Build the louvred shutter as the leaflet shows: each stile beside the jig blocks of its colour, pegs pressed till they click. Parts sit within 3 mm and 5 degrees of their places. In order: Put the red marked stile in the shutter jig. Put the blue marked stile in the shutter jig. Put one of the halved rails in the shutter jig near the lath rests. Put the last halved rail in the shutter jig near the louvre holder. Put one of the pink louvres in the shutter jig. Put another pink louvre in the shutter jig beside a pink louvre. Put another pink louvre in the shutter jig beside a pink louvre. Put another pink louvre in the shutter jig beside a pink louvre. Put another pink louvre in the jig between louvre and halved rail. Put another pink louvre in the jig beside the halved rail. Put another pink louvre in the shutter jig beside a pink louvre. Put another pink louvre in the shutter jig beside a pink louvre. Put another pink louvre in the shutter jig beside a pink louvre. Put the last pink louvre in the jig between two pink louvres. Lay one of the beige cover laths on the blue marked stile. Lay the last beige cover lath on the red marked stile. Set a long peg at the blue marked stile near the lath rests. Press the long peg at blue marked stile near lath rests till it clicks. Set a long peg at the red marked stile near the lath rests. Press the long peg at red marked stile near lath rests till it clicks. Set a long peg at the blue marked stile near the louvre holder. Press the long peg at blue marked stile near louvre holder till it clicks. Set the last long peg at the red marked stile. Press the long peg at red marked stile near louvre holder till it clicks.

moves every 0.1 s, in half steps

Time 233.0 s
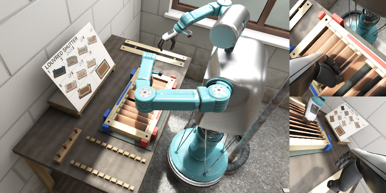C549 R550729547500600500401500486049t515514624i521579626m504579625e636676590 L515745460473573437470431434002t515462624i521445625m504445625e511689405

L500498500t500499500i500501500m500501500
L500496500t500501500i500499500m500499500
L500494500t500501500i500498500m500498500
L500494500t500502499i500498499m500497499
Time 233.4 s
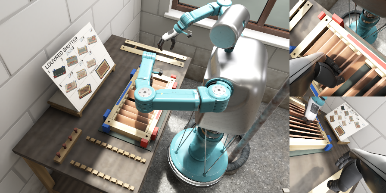C549 R550729547500600500401500486049t515514624i521579626m504579625e636676590 L515744460473573437470431434006t515465624i521443626m504443625e511689405

L501494503t500502500i500497500m500497500
L503484508t500502500m500498500
L505468513t500501500
L503442512503496499500i500499500m500498500
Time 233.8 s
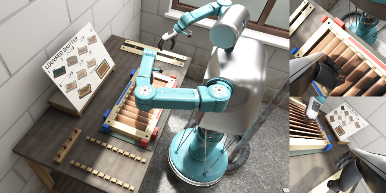C549 R550729547500600500401500486049t515514624i521579626m504579625e636676590 L515739462473573437470431434010t515466624i521441625m504441625e511687406

L497424505508488497500i500499500
L476434475520470494500t500501500i500499500
L452454442530454492500i500499500
L440468421537446493500
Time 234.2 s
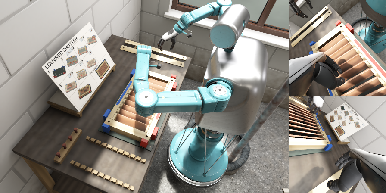C549 R550729547500600500401500486049t515514624i521579626m504579625e636676590 L510727455490583445486445418012t515467624i521440625m504440625e511683395

L439472418537444496500e530498362
L444474418538444500500
L444472418538444505500
L444474418539444507500
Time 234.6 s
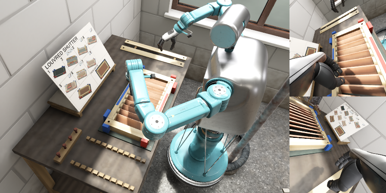C549 R550729547500600500401500486049t515514624i521579626m504579625e636676590 L500723441506594467517466407012t515467624i521440625m504440625e520683368

L445474419537446511500
L449476421533448515500
L455478428530452516500
L468484447523464513500
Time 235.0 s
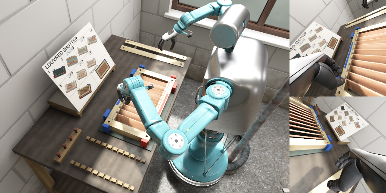C549 R550729547500600500401500486049t515514624i521579626m504579625e636676590 L488717425503600496556495417012t515467624i521440625m504439625e535682348

L480490468514478509500
L491496487505490504500
L495500496501496503500
L498500499
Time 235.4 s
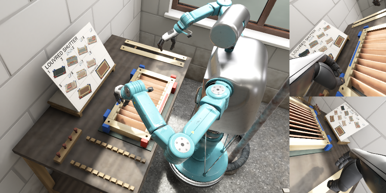C549 R550729547500600500401500486049t515514624i521579626m504579625e636676590 L486716422500600500562500421012t515467624i521440625m504439625e539682344

hold
hold
B500504500
B500517500
B500533499
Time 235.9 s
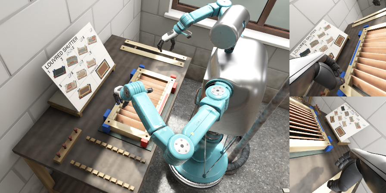C549 R548729544500600499401500486049t515514624i521579626m504579625e635676587 L485716419499600499562500421012t515467624i521440625m504439625e538682341

B500544499
B500547499
B500542499
B500528499
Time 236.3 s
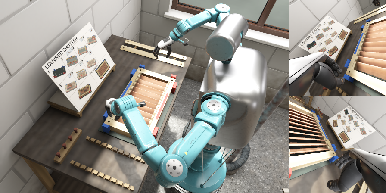C549 R541729525500600500401500486049t515514624i521579626m504579625e628676569 L477716400500600500562500421012t515467624i521440625m504440625e531682324

B500511500
hold
hold
hold
